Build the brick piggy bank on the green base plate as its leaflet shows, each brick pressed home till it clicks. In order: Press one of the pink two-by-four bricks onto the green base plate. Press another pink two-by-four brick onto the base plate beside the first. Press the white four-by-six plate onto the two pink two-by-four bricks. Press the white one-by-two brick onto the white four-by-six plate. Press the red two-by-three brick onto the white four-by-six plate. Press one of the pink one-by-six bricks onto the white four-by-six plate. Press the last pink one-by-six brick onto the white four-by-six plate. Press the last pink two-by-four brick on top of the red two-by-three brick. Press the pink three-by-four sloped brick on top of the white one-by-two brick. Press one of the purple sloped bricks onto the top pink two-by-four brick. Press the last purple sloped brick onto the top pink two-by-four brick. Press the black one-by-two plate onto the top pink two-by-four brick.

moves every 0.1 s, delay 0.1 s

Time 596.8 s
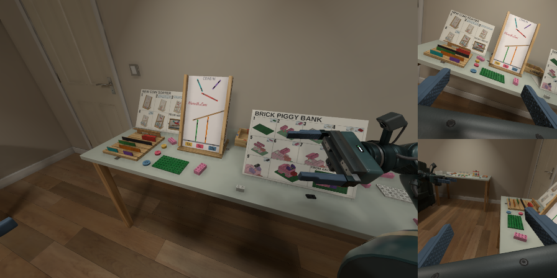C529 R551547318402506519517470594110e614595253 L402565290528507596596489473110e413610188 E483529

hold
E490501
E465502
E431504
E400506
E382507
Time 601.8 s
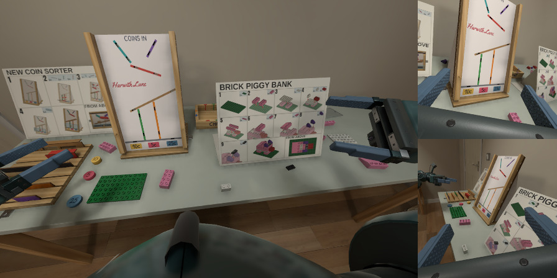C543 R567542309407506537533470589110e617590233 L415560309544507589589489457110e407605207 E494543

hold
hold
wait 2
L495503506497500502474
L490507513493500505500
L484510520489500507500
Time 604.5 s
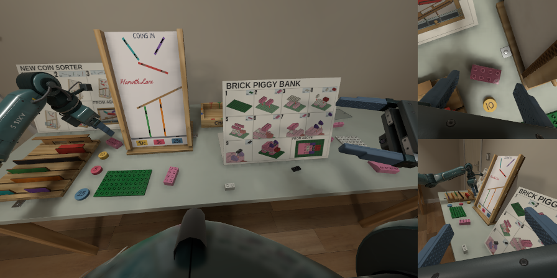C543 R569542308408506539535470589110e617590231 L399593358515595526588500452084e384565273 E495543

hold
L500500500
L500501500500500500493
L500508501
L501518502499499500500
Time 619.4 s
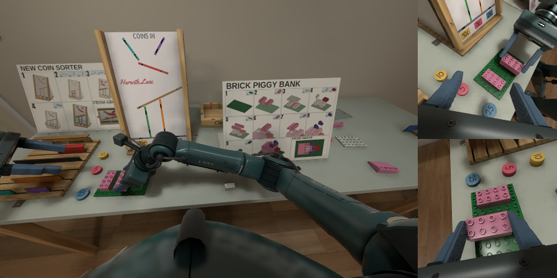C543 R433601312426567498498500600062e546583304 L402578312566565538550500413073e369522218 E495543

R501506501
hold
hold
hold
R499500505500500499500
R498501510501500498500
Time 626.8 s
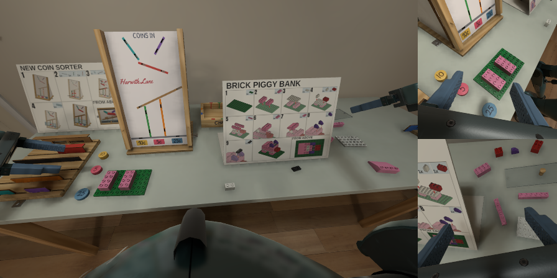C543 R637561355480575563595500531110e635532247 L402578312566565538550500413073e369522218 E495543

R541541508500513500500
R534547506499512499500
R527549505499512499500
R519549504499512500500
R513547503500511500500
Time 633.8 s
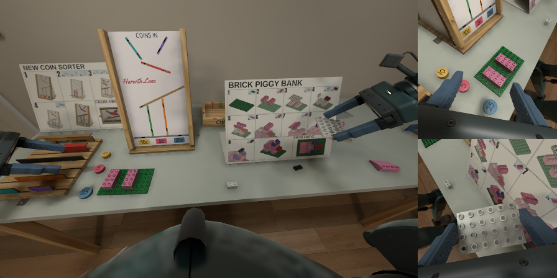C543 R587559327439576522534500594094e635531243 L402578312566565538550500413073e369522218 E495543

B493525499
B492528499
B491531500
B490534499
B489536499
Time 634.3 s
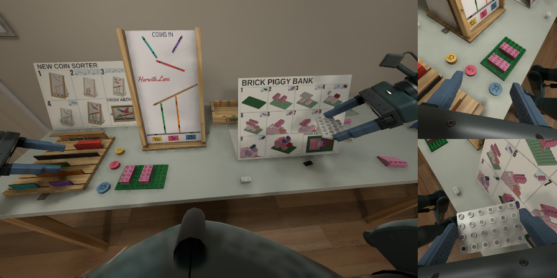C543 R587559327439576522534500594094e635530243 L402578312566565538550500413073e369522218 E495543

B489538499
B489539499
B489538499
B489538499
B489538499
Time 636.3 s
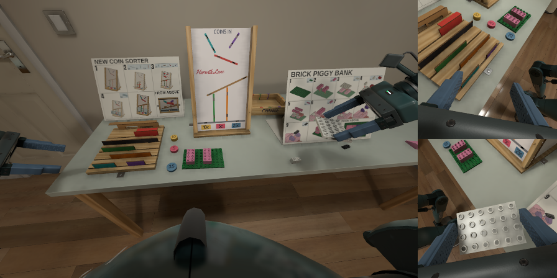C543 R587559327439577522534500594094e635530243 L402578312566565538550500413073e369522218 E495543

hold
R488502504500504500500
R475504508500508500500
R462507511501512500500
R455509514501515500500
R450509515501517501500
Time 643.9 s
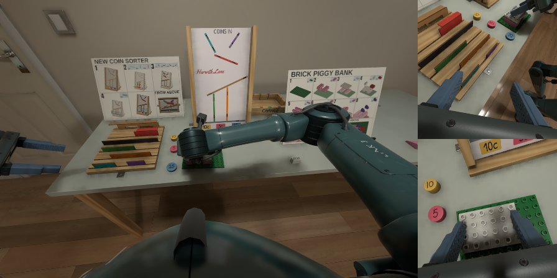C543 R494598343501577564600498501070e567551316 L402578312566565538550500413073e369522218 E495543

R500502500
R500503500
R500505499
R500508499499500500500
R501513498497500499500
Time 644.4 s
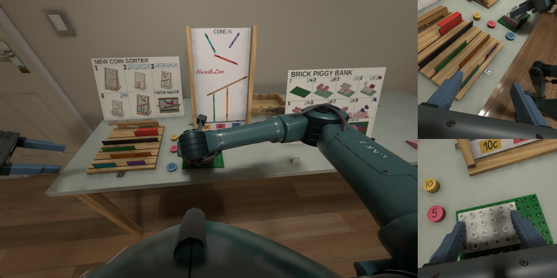C543 R493599343501577564600499501069e567552316 L402577312566565538550500413073e369522218 E495543

R501518497
R502522496495499498500
R502527495494499497500
R502526495
R502524495
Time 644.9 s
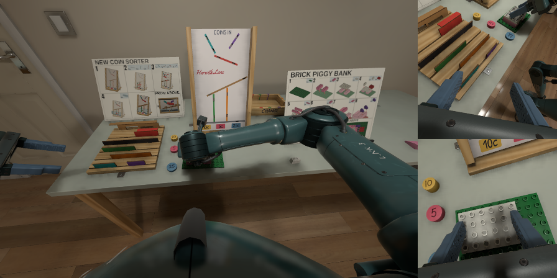C543 R493600344500576565600499501069e567553317 L402578312566565538550500413073e369522219 E495543

R502518497495499498500
R501511498496499499500
R501505499498499499500
R500499500
R500495500
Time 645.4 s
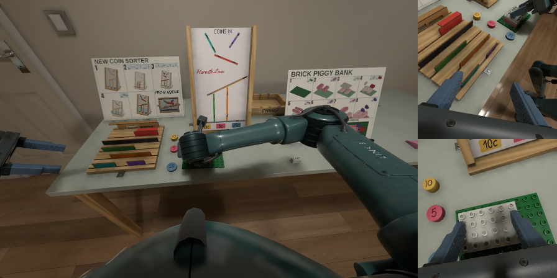C543 R494600343500576565600499501069e567552316 L402577312566565538550500413073e369522218 E495543

R500491501499500500500e500491501
R500493500500500500500
hold
hold
hold
R502490501
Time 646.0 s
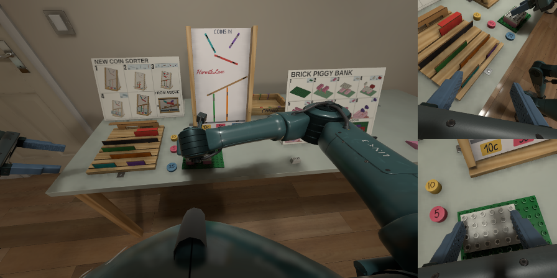C543 R493598343500577564600498501070e567550316 L402578312566565538550500413073e369522218 E495543

R507479502501500500482
R520474503501499500500
R533477504502499500500
R544483506502499500500
R549490507502499500500
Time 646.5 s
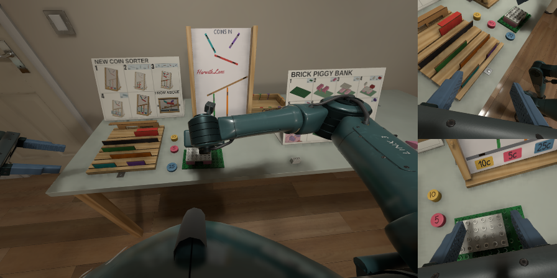C543 R501588344499576565600499503070e576545315 L402578312566565538550500413073e369522218 E495543

R551496506502499500500
R552500505502499500500e555497472
R551501503501499500500e551497468
R552501501502499500500e550498462
R551502498502499500500e548500457
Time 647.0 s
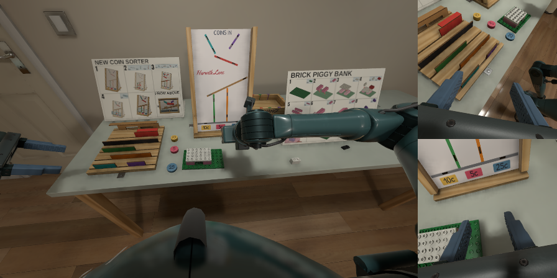C543 R528586346498574567600499505052e604544302 L402578312566565538550500413073e369522218 E495543

R552501496502499500500e546498451
R551501493501499500500e541496447
R550500491502499500500
R550500488502499500500
R550502486502499500500
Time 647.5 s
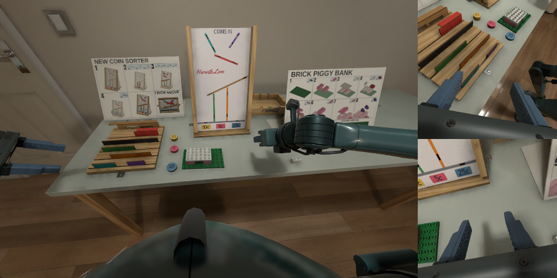C543 R556586343495571570600499507052e627542275 L402578312566565538550500413073e369522218 E495543

R549504485502499500500
R547507485
R541513486501499500500
R533519489501499500500
R521520494
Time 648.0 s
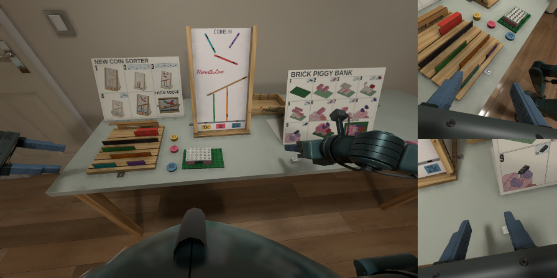C543 R581589335494569572600500509052e636540242 L402578312566565538550500413073e369522218 E495543

R509518497501500501500
R502511499
R500504500500500500500
hold
R500500500
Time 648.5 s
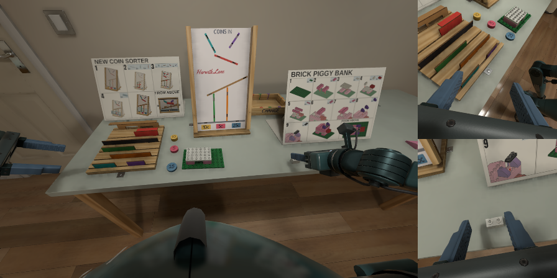C543 R586597333493568573600500510052e636539237 L402578312566565538550500413073e369522218 E495543

R501501501500500500493
R502504505500501500500
R504510510
R504516510500501500500
R503521508500501500500
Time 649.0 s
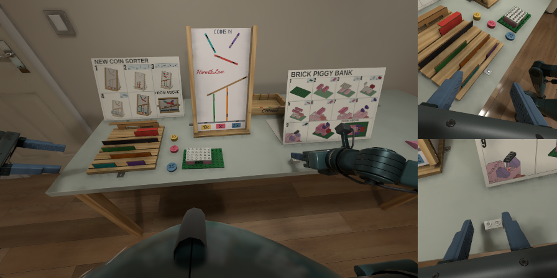C543 R587599335494568573600500509045e636540239 L402578312566565538550500413073e369522218 E495543

R501519504
R500514501
R501508500
R500503500
hold
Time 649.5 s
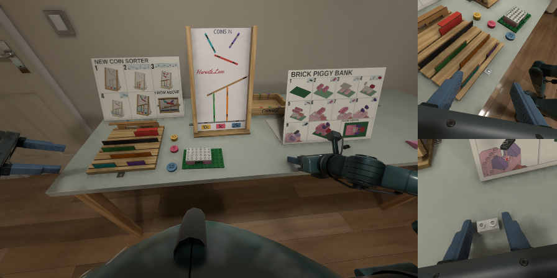C543 R588607338494568573600499508045e636541244 L402578312566565538550500413073e369522218 E495543

R499500500500500500460
R500500500500500500460
R500500500500500500460
R500500500500500500467
hold
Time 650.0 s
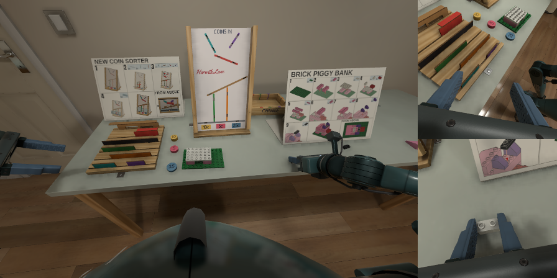C543 R588607338494568573600499508031e636541244 L402578312566565538550500413073e369522218 E495543

hold
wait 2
R502488498500499500500
R501475495501497500500
R494465492502491500500
R482462491504486501500e500497476
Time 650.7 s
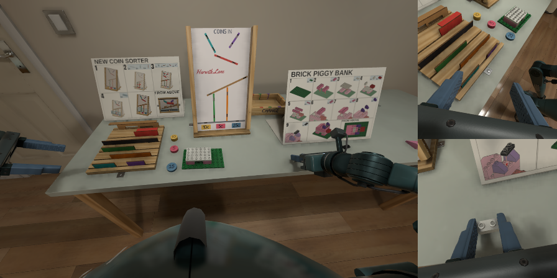C543 R588602336493568573599500510030e636540240 L402578312566565538550500413073e369522218 E495543

R468467495504483501500
R456475500504481501500
R448484504503480501500
R447489506503481502500
R445492507502481502500
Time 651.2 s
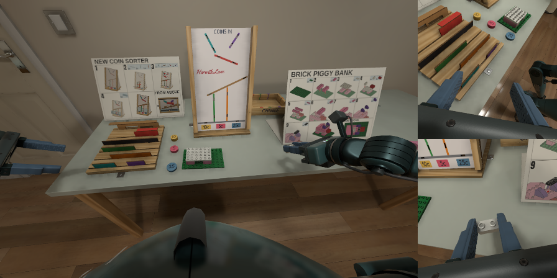C543 R570587335469563571592499540030e636540240 L402578312566565538550500413073e369522218 E495543

R445495508502481502500
R445497508502481502500
R445498508501481501500
R447499508500481500500e483502550
R446499508500480500500
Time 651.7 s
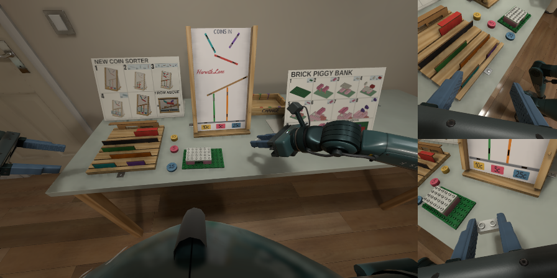C543 R541584340445560558572500569030e632544265 L402578312566565538550500413073e369522218 E495543

R447499508500481500500
R447499507500481499500
R448499507499481498500
R449499506499481498500
R448499504499481498500
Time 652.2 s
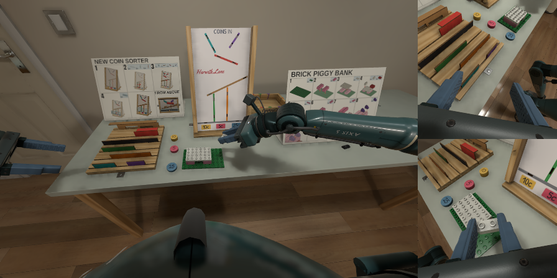C543 R512584344429562534543500590030e617544291 L402578312566565538550500413073e369522218 E495543

R449500501500482497500
R451502495500482496500
R456508489500482496500
R472518489500485497500
R488527492500489498500e485512506
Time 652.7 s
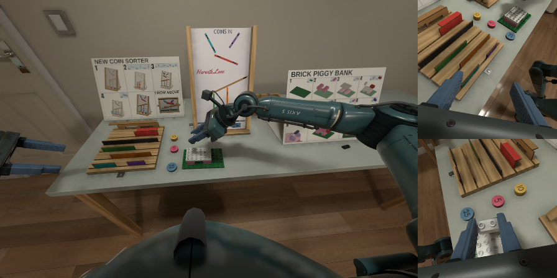C543 R485585343426567507510500600030e594547308 L402578312566565538550500413073e370522218 E495543

R498525496500494499500
R500517499
R501510500500499500500
R500507500
R500503500
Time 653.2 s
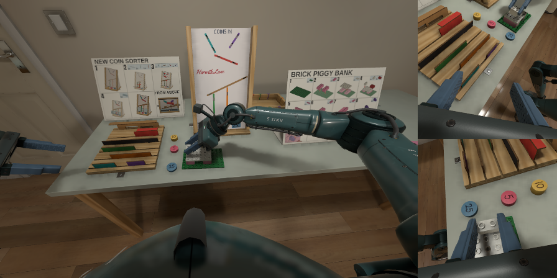C543 R482595341427568499498500600030e590552310 L402578312566565538550500413073e369522218 E495543

hold
hold
R499502499
R498503498501499500500
R498503498
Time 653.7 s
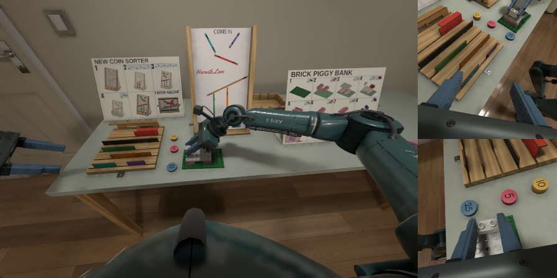C543 R482596341427568499498500600030e590553310 L402578312566565538550500413073e369522218 E495543

R499503499
R499503500
R500502500
R500502500
R500502500
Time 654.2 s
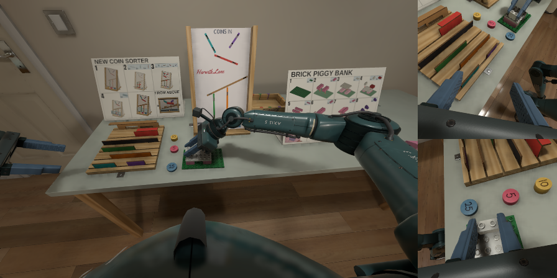C543 R482598340427568499497499600030e589554310 L402578312566565538550500413073e369522218 E495543

R500502500
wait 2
R500504500499500499500
R501507500
R501508500
R501508500500500498500
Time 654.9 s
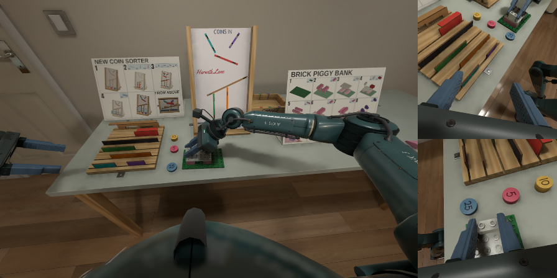C543 R482599341427568498497500600030e589554310 L402578312566565538550500413073e369522218 E495543

R501508500500500498500
hold
R501505500
R500502500500500500500
hold
R500501500500500500511
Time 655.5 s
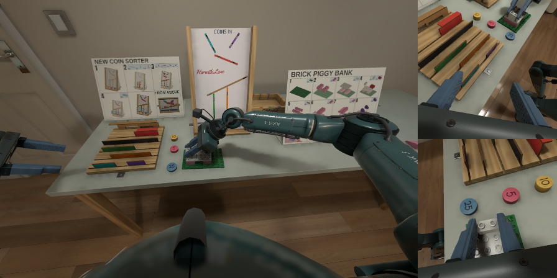C543 R482599341427568498497500600030e589554310 L402578312566565538550500413073e369522218 E495543

hold
hold
hold
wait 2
R500488500 L499488499500497500500
R501474501501501500500 L498475497500494500500
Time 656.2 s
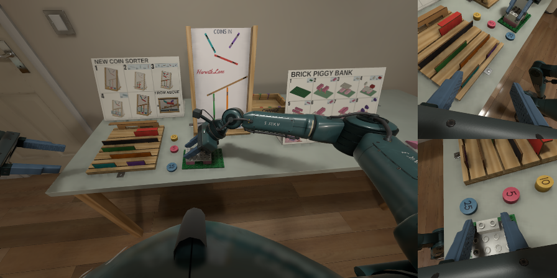C543 R482599340427568498497500600041e589554310 L402578312566565538550500413073e369522218 E495543

R503460501501504500500 L494464487500491500500
R504452500500506500500 L488462477500489500500
R510448498500508500500 L482473464501488499500
R516449497500509500500 L479486455501488499500
R525452494500510501500e526472485 L476493450500488499500
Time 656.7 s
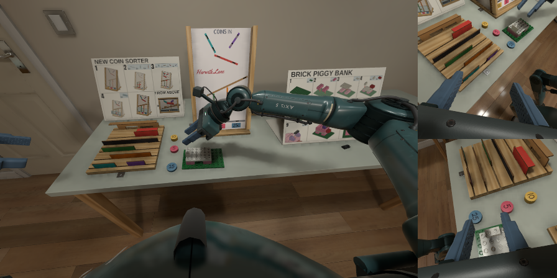C543 R484578340427568504505499600041e593543309 L397562303559565549564500423073e378509203 E495543

R534460491500510501500e531476479 L476495450499488500500
R543471489500510501500e539485471 L478496453500489500500
R549481487500510501500e541494465 L480496458500490500500
R551491485499510500500e543499459 L484498468499493500500
R553497485499509500500 L489499478499495500500
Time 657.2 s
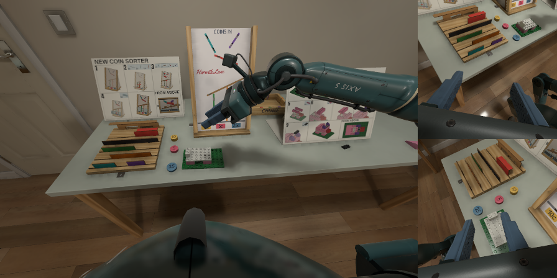C543 R503559335428567519524499597041e611533296 L384558278547564561579501439073e396504181 E495543

R554500485500509500500 L494500488
R555501485500510500500
R554501485500510500500
R555500485500510500500
R555501485500510500500
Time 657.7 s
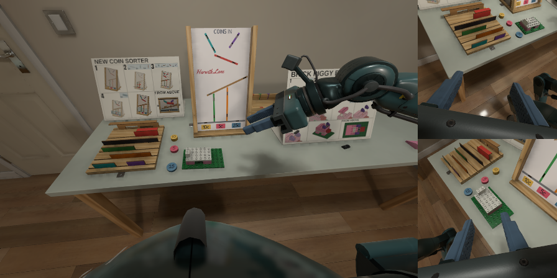C543 R532558326432566532542500591041e630537268 L381558272544564563582500443073e400504177 E495543

R554501486500510500500
R554501486500510500500
R555500485500510500500e499512438
R556500485500510500500e495515441
R554500486500510500500
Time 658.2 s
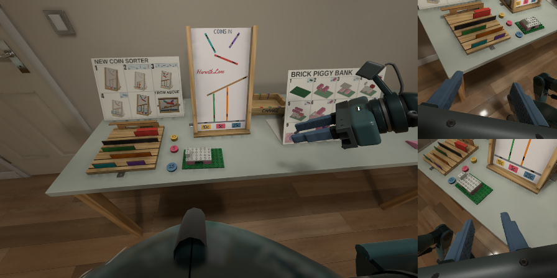C543 R561558318438565544558500581041e635542234 L381558272544564563582500442073e400504178 E495543

R551500487500509500500
R546500488500508500500
R535500491500506500500
R524500494500504500500e494507485
R512500497
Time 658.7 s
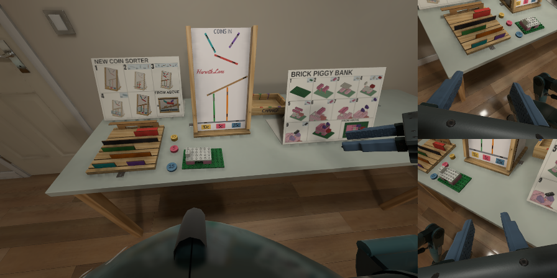C543 R586558310445564554570500572041e630547211 L381558272544564563582500442073e400504178 E495543

hold
hold
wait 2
R500500500
B501498500
B502496500
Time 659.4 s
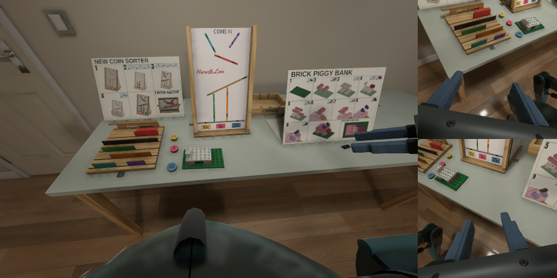C543 R589558309446564554571500571041e629548210 L381558272544564563582500442073e400504178 E495543

B503493500
B504491500
B505488500
B507485500
B508483500
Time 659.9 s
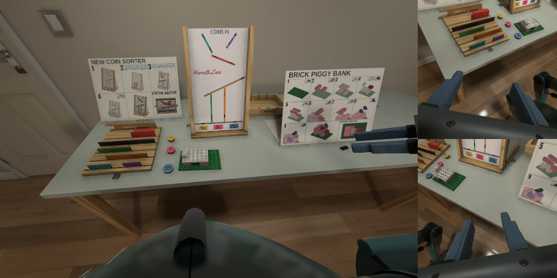C543 R589558309446564554571500571041e629548210 L381558272544564563582500442073e400504178 E495543

B509480500
B510478500
B511475500
B512473500
B513471500
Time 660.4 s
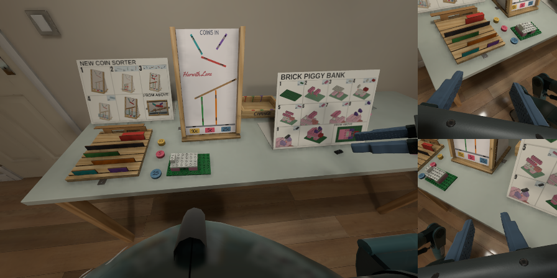C543 R589558309446564554571500571041e629548210 L381558272544564563582500442073e400504178 E495543

B514470500
B515468501
B516466501
B517464500
B517463500
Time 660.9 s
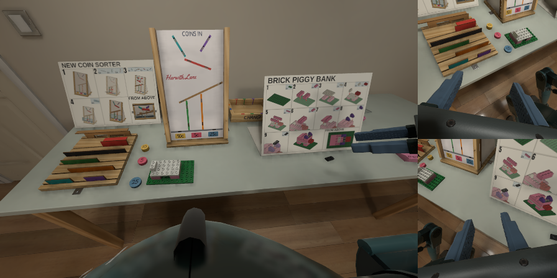C543 R589558309446564554571500571041e629548210 L381558272544564563582500442073e400504178 E495543

B517463500
B517462500
B518461500
B518460500
B519459500
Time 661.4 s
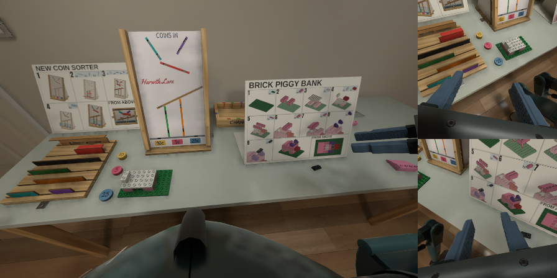C543 R589558309446564554571500571041e629548210 L381558272544564563582500442073e400504178 E495543

B519459500
B519459500
B518459500
B518460501
B518460501
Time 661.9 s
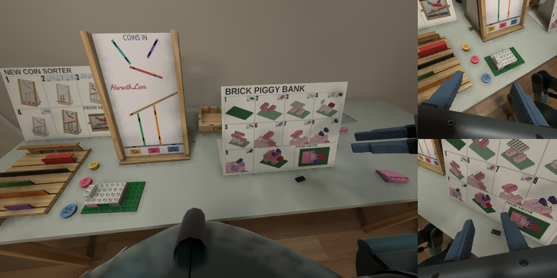C543 R589558309446564554571500571041e629548210 L381558272544564563582500442073e400504177 E495543

B518460500
B517462500
B517463500
L499500500 B517465500
B516466500
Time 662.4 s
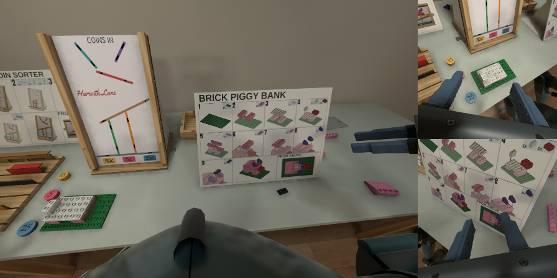C543 R589558309446564554571500571041e629548210 L381558272544564563582500442073e400504178 E495543

B515467500
B514468500
B513471500
B512473500
B511475500
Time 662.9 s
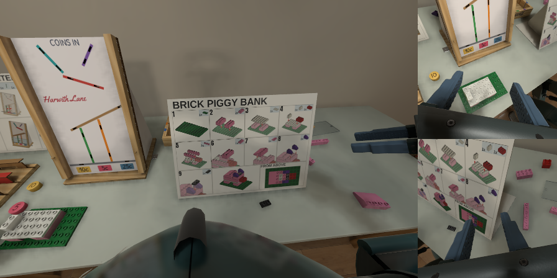C543 R589558309446564554571500571041e629548210 L381558272544564563582500442073e400504178 E495543

B511477500
B510479500
B508482500
B507484501
B506487501
